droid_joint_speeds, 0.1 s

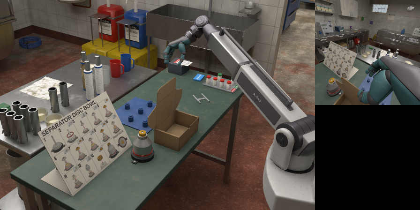R joints 45 110 199 44 -93 -21, 622 -342 389, 4 50 -87, 100 -7 1, 50, tips 15 15 122, 21 80 123, 4 80 123, -13 81 120, -27 82 106. Torso joints 678. Base. Camera 276 1200 1077, 23 -83 -51, -96 -27 1

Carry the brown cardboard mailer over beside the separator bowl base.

done
